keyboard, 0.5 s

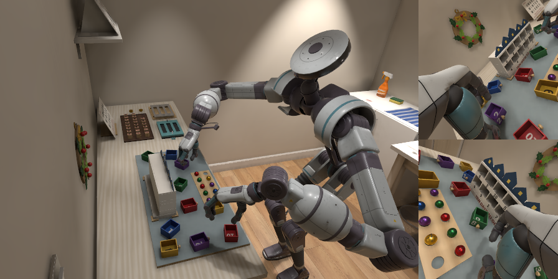R -64 835 1190, -2 100 -1, -60 -2 -80, 18, tips 24 31 133, 26 84 135, 9 54 93. L 90 755 750, -15 99 3, 97 15 -20, 58, tips 21 -19 153, 30 -97 155, 6 -97 154. Base. Camera 909, 3 51 86, 100 -5 0

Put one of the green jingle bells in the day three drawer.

R> d47 f19 s58 q2
